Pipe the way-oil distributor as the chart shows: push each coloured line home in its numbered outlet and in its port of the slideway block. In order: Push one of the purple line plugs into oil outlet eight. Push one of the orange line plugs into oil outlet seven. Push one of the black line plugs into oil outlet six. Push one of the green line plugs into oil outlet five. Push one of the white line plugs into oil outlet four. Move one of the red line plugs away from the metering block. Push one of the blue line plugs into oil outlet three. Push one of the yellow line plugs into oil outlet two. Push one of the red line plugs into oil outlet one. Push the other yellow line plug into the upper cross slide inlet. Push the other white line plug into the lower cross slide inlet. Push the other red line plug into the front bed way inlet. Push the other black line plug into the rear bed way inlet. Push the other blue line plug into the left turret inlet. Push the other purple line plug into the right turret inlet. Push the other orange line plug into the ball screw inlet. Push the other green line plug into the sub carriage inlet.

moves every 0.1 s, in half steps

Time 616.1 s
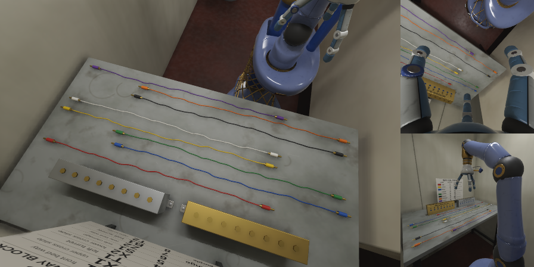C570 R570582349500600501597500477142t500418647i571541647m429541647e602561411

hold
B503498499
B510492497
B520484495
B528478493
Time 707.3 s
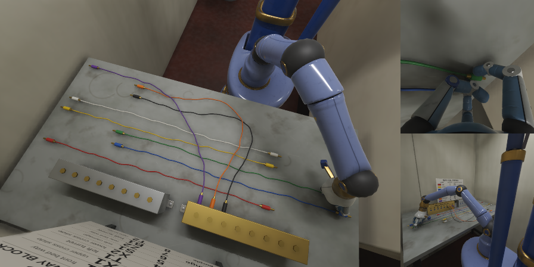C570 R619669255536593489589463475029t500528599i517510633m483510633e565589333

R500496500
Rt500500501
R500500500
Rt500500502
Rt500500502
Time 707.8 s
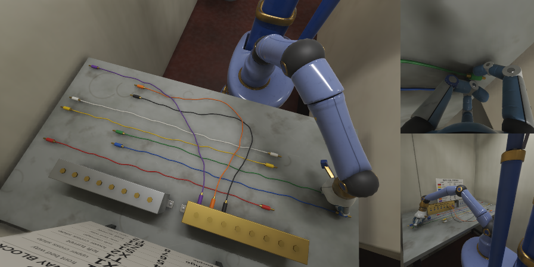C570 R619669255536593489589463475029t500528601i517510633m483510633e565589333

hold
Rt500500498
Ri496497501m504497501
Ri495496502m505497502
Ri491495495m509495495
Ri491494493m510494493
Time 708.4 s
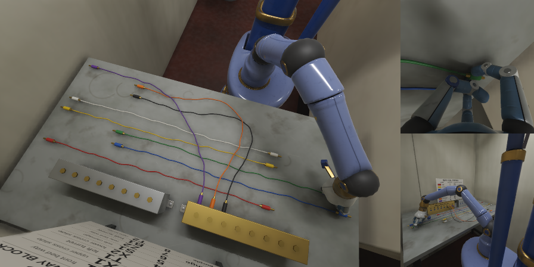C570 R619669255536593489589463475023t500528599i513508634m487508634e565589333

hold
Rt500500502i494498496m508498496
Ri494500497
Rt500500502m507500497
hold
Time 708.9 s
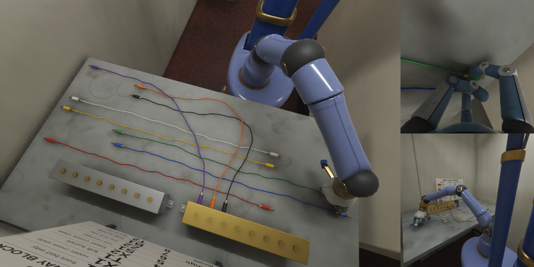C570 R619669255536593489589463475021t500528601i513505631m488504631e565589333

hold
R500482500500502500500
R499462502500506500500
R492446503497518501500
R481440503494530504500
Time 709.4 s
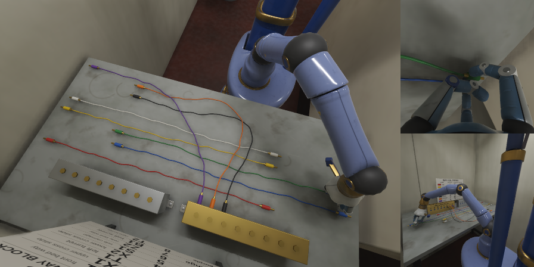C570 R618662255535593486588463469021t500528602i513505631m488504631e565585336

R453444504493542506500
R425458503494550508500
R407476504494552508500
R403492505494552508500
R402498506496552509500
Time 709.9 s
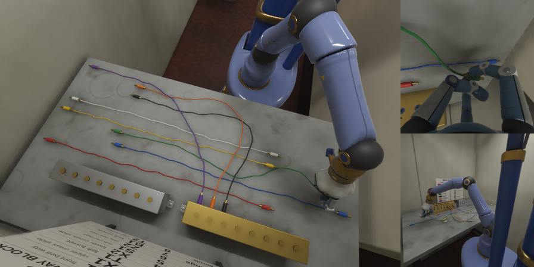C570 R598653255518593468568465436021t500528602i513505631m488505631e566573351

R400500506495554511500
R402500506497552512500
R403500505499552513500
R401500504499552513500
R401500504500554511500
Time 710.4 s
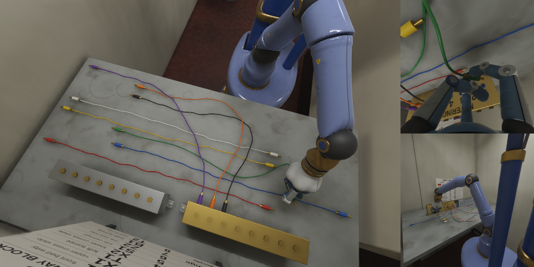C570 R570653257492593463533467411021t500528602i513505631m488504631e568570357

R403500505502554512500
R403502503502552512500
R406502502504550512500
R411502500504546512500
R424508490502536510500
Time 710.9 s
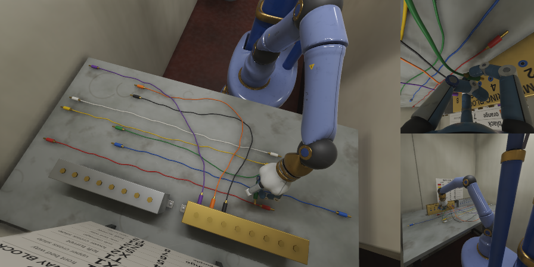C570 R543653258468591474491470405021t500528602i513505631m488504631e568572352

R438514483502524505500
R460518477
R482516475
R494510484499500502500
R498504495
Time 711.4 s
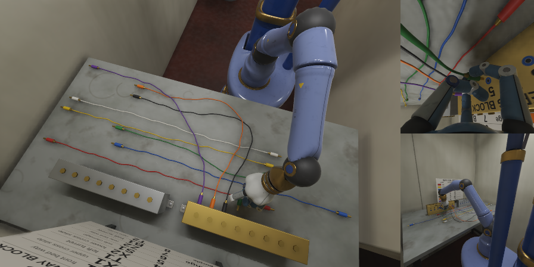C570 R534657253464591479481471406021t500528602i513505631m488505631e566578344

hold
hold
hold
hold
hold
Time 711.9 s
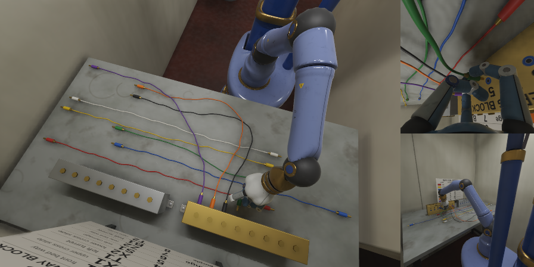C570 R534657253463590479481471406021t500528602i513505631m488504631e566578344

R501500498
R502498490495498502500
R501496481490496502500
R497496486492496503500
R493500491495498502500
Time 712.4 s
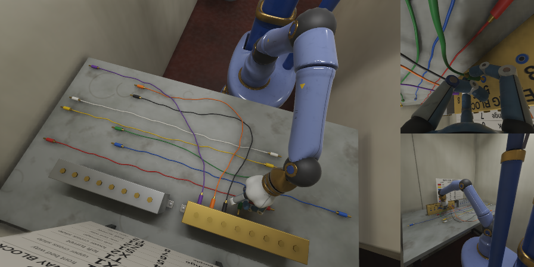C570 R533657250462589474484466407021t500528602i513505631m488504631e567578344

R493502495
R492502494
R493502495
R493502497
R495500496
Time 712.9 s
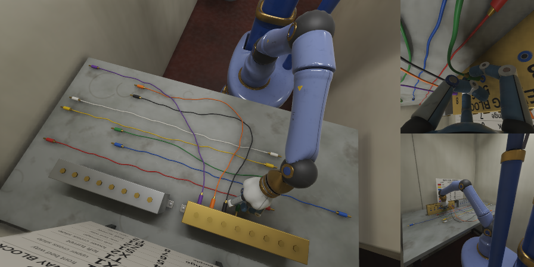C570 R532657249462588473484465408021t500528602i513505631m488505631e566579343

R500498496497500501500
R500498494
R499498493
R498498490498500499500
R499498491497498501500
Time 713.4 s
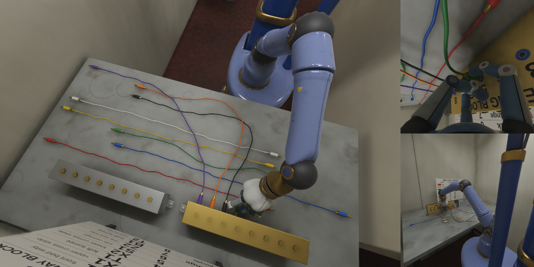C570 R531657247461588472484464408020t500528602i514504631m489503631e566579342

R497500492
R497500492
hold
hold
hold
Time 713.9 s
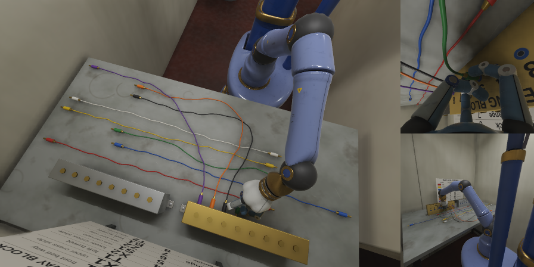C570 R531657246461587471485463408020t500528602i513503631m488502631e566580342

Rt500500497i506504500m492504502
Rt500499497i508507504m491507506
Ri508510506m492510506
Ri503505505m496507505
Ri496500502m502501503
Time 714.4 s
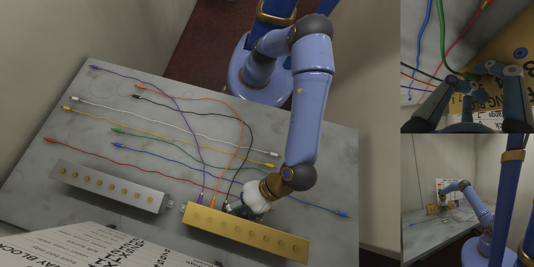C570 R531657246461587471485463408033t500527599i520512636m480511637e566580342

Rt500500501i495497502m504497502
Ri495497502m505497502
Rt500501502i496498502m503498502
Rt500501502i498499503m501500503
Rt500501502i500500503m499501503
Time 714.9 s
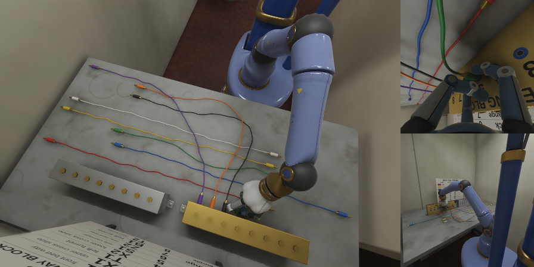C570 R531657246461587471485463408026t500528601i515508638m485509640e566580342

Rt500501502i501501503m498501503
Rt500500501i502501503m497502503
R501498503i504502505m496503505
R509490519t500500499i505502505m496502504
R517482533501502498500i504502504
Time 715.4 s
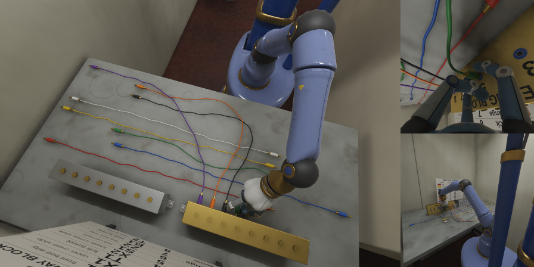C570 R532656248461587471485463408034t500528602i520511645m479512646e567579343

R514484530
R507494514i501501501
R502498505500500500500t500500501
hold
hold
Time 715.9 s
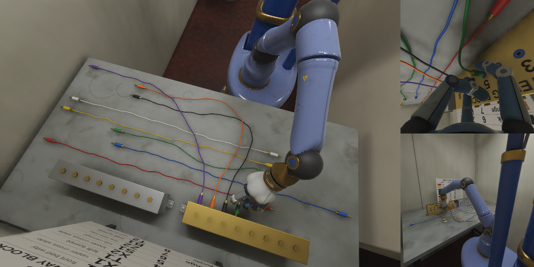C570 R534654252462588471484463408036t500529602i521512647m479512647e567576347

hold
Ri489494499m511494499
Ri484491494m516491494
Ri484491493m516491493
Ri484491491m516491491
Ri487492493m513493493
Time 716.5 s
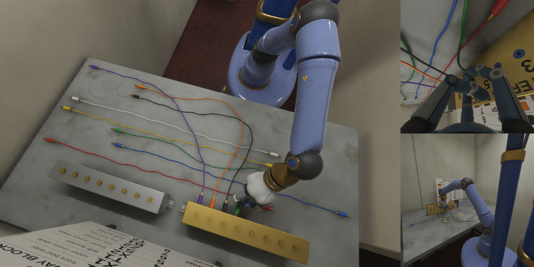C570 R534654251462588471484463408014t500529603i507504642m493503642e567576347

Ri486492491m514493492
Ri484493489m516494490
Ri484494488
Rt500500499i484494488m513496492
Rt500499498
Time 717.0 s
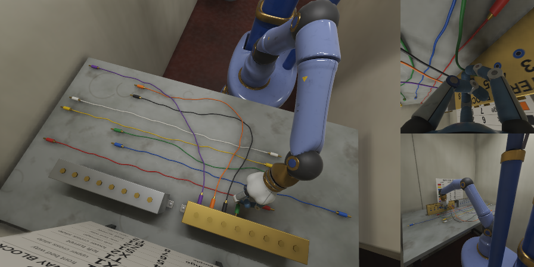C570 R534654251462588471484463409012t500529602i507501642m494500641e567576347

Rm518496487
Ri484494488m520498487
Rm518496488
R499498497t500501501
R498498490m519498487
R495500485t500501502i483495489m521501487
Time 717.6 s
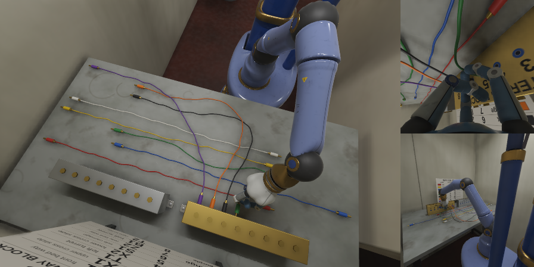C570 R534654251462588471484463408011t500528601i507498641m495498641e567576346

R493500480m520503488
R493500480i483498490m520505489
R494500478t500499499i484500491m519507490
R493500475t500499498i485502493m518509491
R494500474m517511493
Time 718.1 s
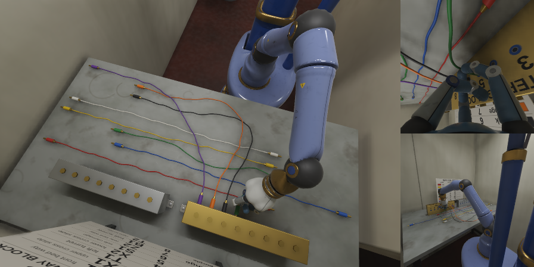C570 R533654248462588472484464408017t500528602i508492639m496491638e566579343

R494502478
R494502478
R494502478
hold
Rt500501502
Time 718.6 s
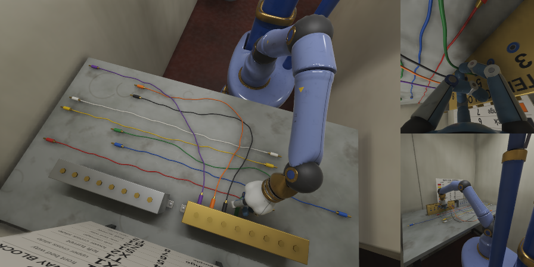C570 R532654246462588472484464408022t500528601i508487637m495487635e566581341

hold
Rt500499505i488507496m514516496
R499502491t500472527i498513494m499518496
R503502503t500462529i504519494m493523495
R505500513t500461522i511523493m487528495
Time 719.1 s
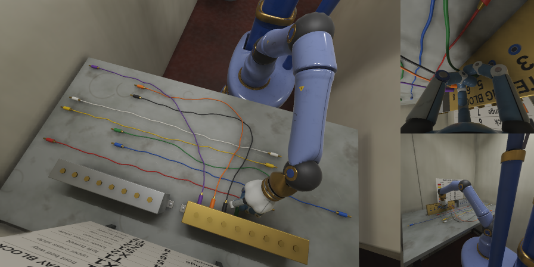C570 R532654246462588472484464408006t500511622i509495634m490492633e566580342

R507498520t500470511i514520493m488526495
R507494525i506509499m494508500
R505480519i502502503m498498503
R506468518
R507458520t500499500i498498502
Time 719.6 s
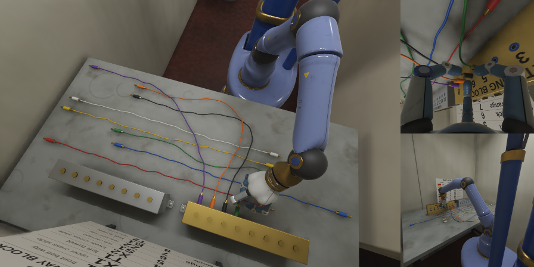C570 R534649252462588471484463409026t500481633i519511632m482511632e567575348

R514454528501488498500
R525462539500470494500m501499500
R534476547499458491500
R540490549499450491500
R544502549502446490500
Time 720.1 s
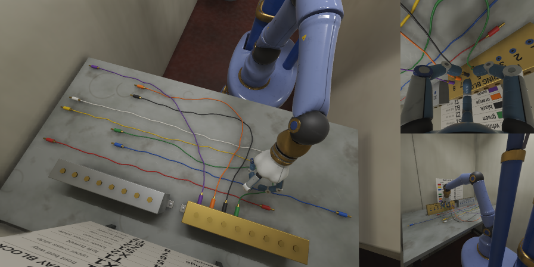C570 R543642263479589460514462408024t500480633i518510632m483510632e566566364

R546510545503444488500
R547514544505444489500
R546516545505444489500
R546518545506444490500
R545520543506444490500
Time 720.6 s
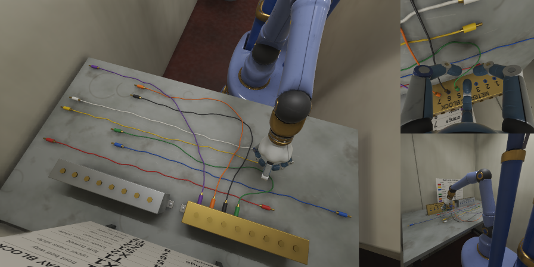C570 R557647275508591460555463425024t500480633i518510632m483510632e564563376

R546522541508444490500
R546524541508444490500
R543530538510446491500
R540532534510448491500
R533534529509454493500
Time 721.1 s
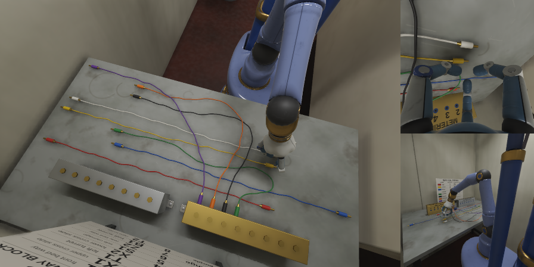C570 R569654286531592477582462457024t500480633i518510632m483510632e561563374

R525534523508460497500
R517530516505470498500
R513524510505482498500
R508516508503490499500
R503506503
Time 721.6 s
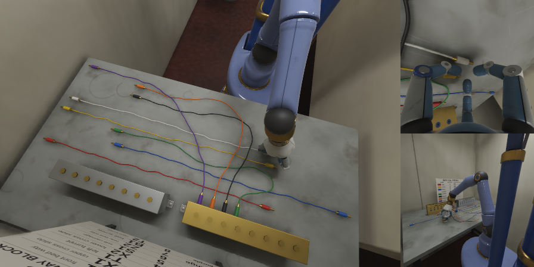C570 R573661289536593487589462473024t500480633i518510632m483510632e559565369

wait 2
R500500500t500500501
Rt500509507
Rt500515501
Rt500521491
Rt500523486
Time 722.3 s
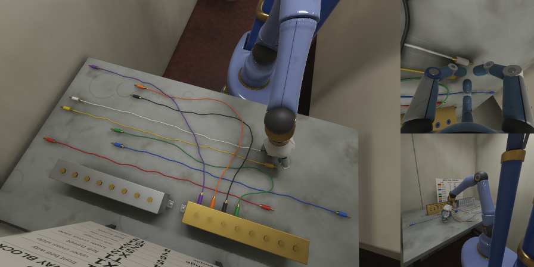C570 R573661290536593487589462473015t500494634i518510632m483510632e559565369

Rt500521484
Rt500519482
Rt500517481
Rt500514482
Rt500509489
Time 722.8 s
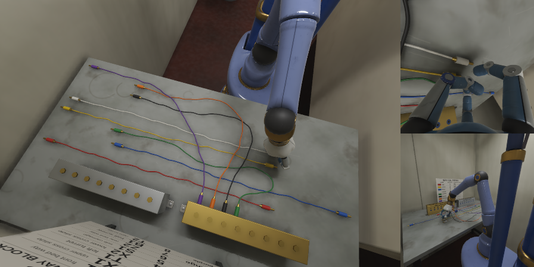C570 R573661290535593487589462473027t500524607i518510632m483510632e559565369

hold
hold
R497500501t500500498
R494504504t500500499
R493506506503498499500
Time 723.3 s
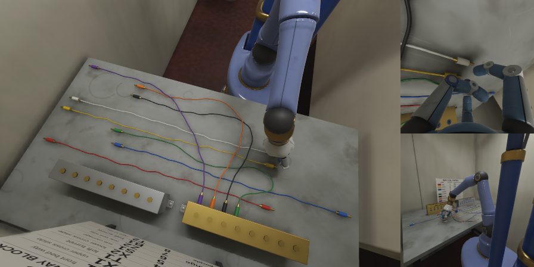C570 R572661290536593487589462473030t500528600i518510632m483510632e558565369

R491506505t500500501
R492506503t500500502
R491506505500498500500
R491506505t500500498
R491506505
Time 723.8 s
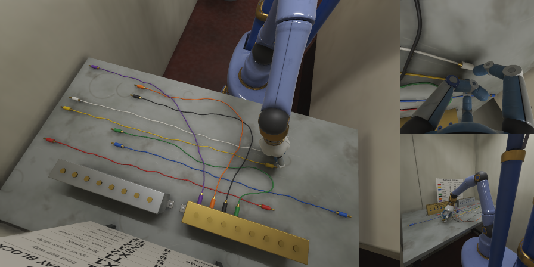C570 R570663291536593489589462474030t500528602i518510632m483510632e557565369

R493508506502498501500
R494508504
R494508504500498500500
R494508504t500500501
R497508503
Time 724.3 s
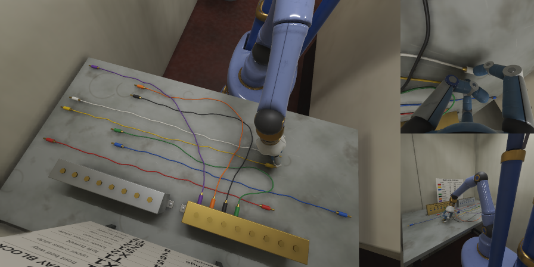C570 R569665292536593490589462475030t500528599i518510632m483510632e556566368

R497510501t500500502
R497510501t500500502
R497510501
R500508500t500500498
R500506500
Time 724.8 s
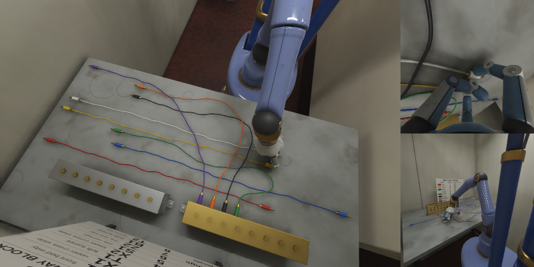C570 R568668293536593490589462475030t500528602i518510632m483510632e556566367

R500506500
R500506500
R502506501
R502506501t500500501
R500506500
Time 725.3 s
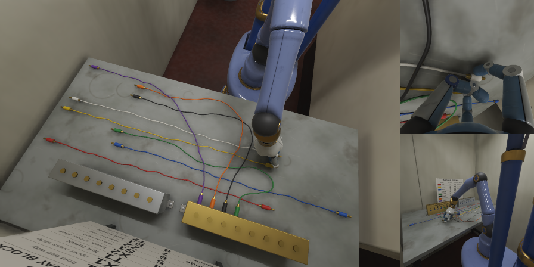C570 R568669293536593490589462475030t500528599i518510632m483510632e555567366

R500500500t500500502
Rt500500502
hold
Rt500500498
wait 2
R500498500
